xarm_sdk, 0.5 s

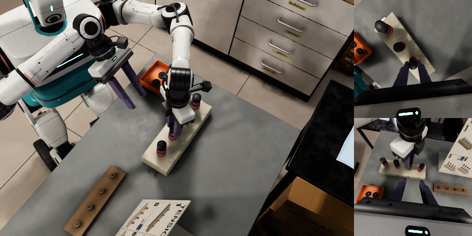R 440 65 206, 54 18 -82, 32 -95 0, 46. L 550 130 109, 0 0 -100, 98 -19 0, 29. Base. Camera 957 -275 1135, -36 36 -86, 63 77 6
right.set_servo_cartesian([439.8, 64.7, 206.3, 179.9, -34.9, 18.5])
right.set_gripper_position(304)
left.set_servo_cartesian([549.6, 130.2, 108.7, -180.0, 0.1, 79.3])
left.set_gripper_position(192)
base.move(0.0, 0.0, 0.0)

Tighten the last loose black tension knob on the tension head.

right.set_servo_cartesian([439.5, 64.8, 206.6, 179.9, -35.0, 18.5])
left.set_servo_cartesian([549.6, 130.2, 108.7, -180.0, 0.1, 13.3])
left.set_gripper_position(127)
base.move(-0.1, 0.0, 0.0)
